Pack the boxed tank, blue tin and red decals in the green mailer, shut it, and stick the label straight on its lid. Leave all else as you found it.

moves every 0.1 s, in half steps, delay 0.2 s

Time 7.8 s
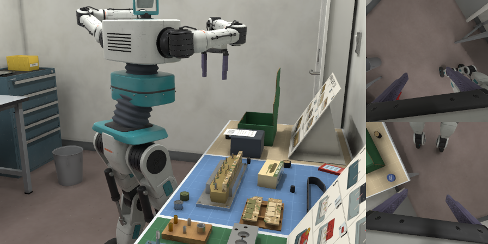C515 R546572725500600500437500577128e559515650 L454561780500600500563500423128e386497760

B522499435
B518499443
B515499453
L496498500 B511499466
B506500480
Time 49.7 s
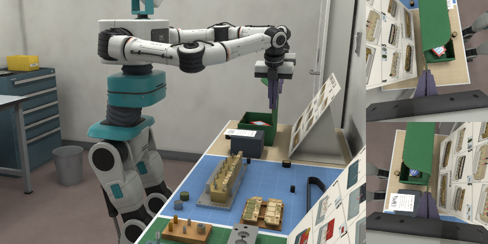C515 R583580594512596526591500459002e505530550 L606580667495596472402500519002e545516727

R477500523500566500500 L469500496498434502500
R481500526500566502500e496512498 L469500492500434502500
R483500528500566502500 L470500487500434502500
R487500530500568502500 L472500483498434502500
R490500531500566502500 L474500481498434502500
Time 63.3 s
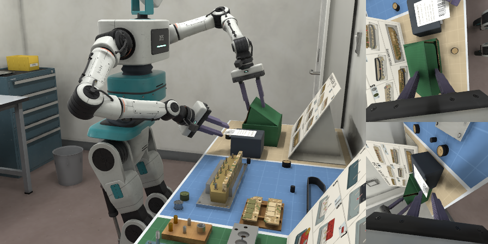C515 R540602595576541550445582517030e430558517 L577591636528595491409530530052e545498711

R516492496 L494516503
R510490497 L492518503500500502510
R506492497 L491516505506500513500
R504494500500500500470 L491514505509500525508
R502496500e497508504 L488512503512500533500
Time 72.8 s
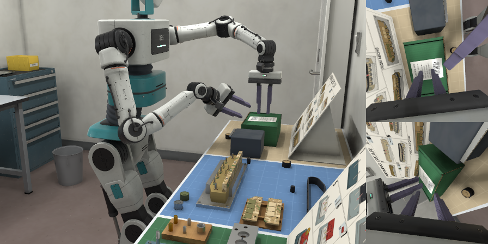C515 R563590631577541549445582518062e454591556 L582595635501600500405501531026e548507699

R474462433e474470437 L494530501
R479468444e478472446 L498526500
R485478461e484478464 L500518500
R491486479e489488479 L500510500
R497494492e495494493
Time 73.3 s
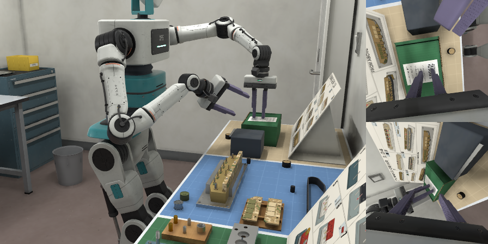C515 R556580613577541549445582518080e448584541 L580601635500600500405500531026e549510700

Re498500498
R502502500
hold
hold
L500494502
L500478502500502502513
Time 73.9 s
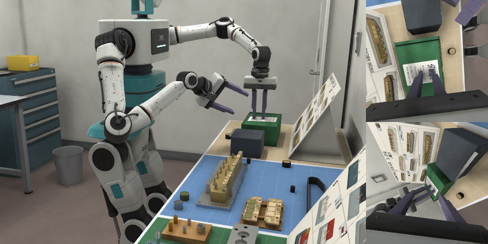C515 R555579612577541549445582518080e448584540 L580601636501600500405501531026e549510700

L499452506e493470513
L496434519500500500529e491456523
L493432543
L491440563500500500540
L490446582500500502520
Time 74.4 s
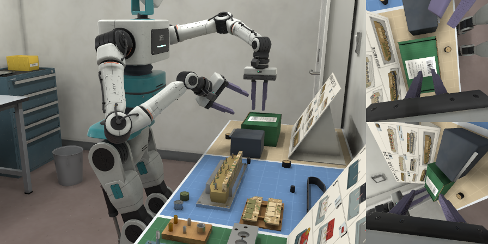C515 R555579612577541549445582518080e448584540 L579588640501600500405501532052e547502706

L487450590500500502510
L487454590e469476582
L488458582
L491468561
L495480541
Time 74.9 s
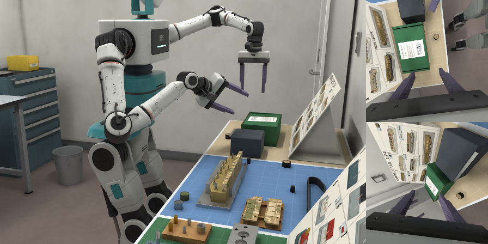C515 R555579612577541549445582518080e448584540 L576575663501600499405501532080e539495729

L498490520
hold
hold
hold
hold
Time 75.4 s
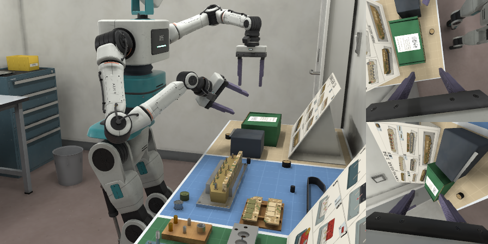C515 R555579612577541549445582518080e448584540 L575572669500600500405500532080e537495734

hold
hold
hold
hold
hold
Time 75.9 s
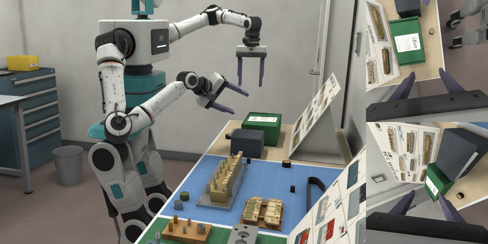C515 R555579612577541549445582518080e448584540 L575572669500600500405500532080e537495733

hold
hold
hold
hold
hold
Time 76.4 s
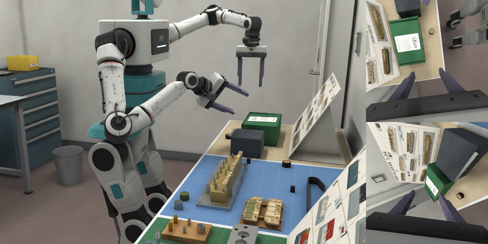C515 R555579612577541549445582518080e448584540 L575572669500600500405500532080e537495733

done
